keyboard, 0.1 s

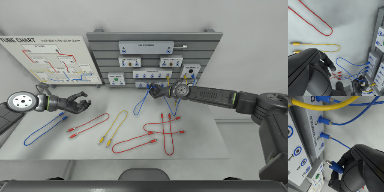R 27 461 442, -85 -21 48, -22 97 4, 0, tips 15 34 90, 16 41 91, 5 38 53, -9 36 47, -18 35 43. L -245 392 299, 88 -3 47, -7 -100 5, 15, tips 14 -21 91, 14 -59 92, 5 -37 62, -9 -34 55, -18 -33 50. Base. Head 0 52. Camera 614, 0 78 62, 100 0 0

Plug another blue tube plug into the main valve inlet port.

R> a2 f2 s7 i4 q3 l3
